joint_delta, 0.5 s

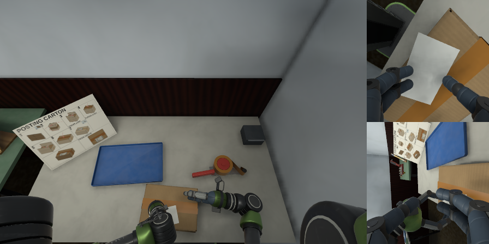R joints 13 -32 103 103 -100 64, 269 -25 256, 23 89 -40, 7 -43 -90, 26, tips 0 -22 145, 12 21 147, -12 21 147. L joints -69 -33 118 -40 -93 -80, 202 100 143, 0 0 -100, 86 50 0, 44, tips 0 31 145, 12 -30 146, -12 -29 147. Torso joints 783. Base. Head 0 55. Camera 102 1 1018, 57 0 -82, 0 -100 0

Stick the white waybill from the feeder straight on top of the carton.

R500500500500500500501t500500500i500500500m500501500 L496511458506518525501t500500500i500500500m500500500 B500500500 E500500
